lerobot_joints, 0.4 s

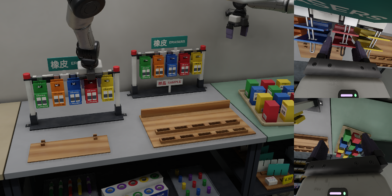R joints 20 49 -38 106 51 -91 32, 431 -329 1155, 0 1 -100, 7 -100 -1, 94. L joints 23 72 -69 91 59 -28 17, 384 496 1056, 32 -8 -94, -24 -97 0, 57. Torso joints 720. Base. Camera -835 868 1583, 80 -42 -43, -46 -89 0
{"right_j1.pos": 20.3, "right_j2.pos": 49.0, "right_j3.pos": -37.7, "right_j4.pos": 106.0, "right_j5.pos": 50.8, "right_j6.pos": -90.6, "right_j7.pos": 32.1, "right_grip.pos": 100, "left_j1.pos": 22.9, "left_j2.pos": 71.9, "left_j3.pos": -69.4, "left_j4.pos": 91.1, "left_j5.pos": 58.6, "left_j6.pos": -28.4, "left_j7.pos": 17.0, "left_grip.pos": 61, "t1.pos": 719.7, "forward.pos": 0.0, "left.pos": 0.0, "turn_left.pos": 0.0}

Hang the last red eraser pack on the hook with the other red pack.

{"right_j1.pos": 20.3, "right_j2.pos": 49.0, "right_j3.pos": -37.7, "right_j4.pos": 106.0, "right_j5.pos": 50.8, "right_j6.pos": -90.6, "right_j7.pos": 32.2, "right_grip.pos": 100, "left_j1.pos": 22.9, "left_j2.pos": 75.4, "left_j3.pos": -68.6, "left_j4.pos": 95.8, "left_j5.pos": 58.3, "left_j6.pos": -29.9, "left_j7.pos": 18.7, "left_grip.pos": 61, "t1.pos": 719.8, "forward.pos": 0.0, "left.pos": 0.1, "turn_left.pos": 0.0}
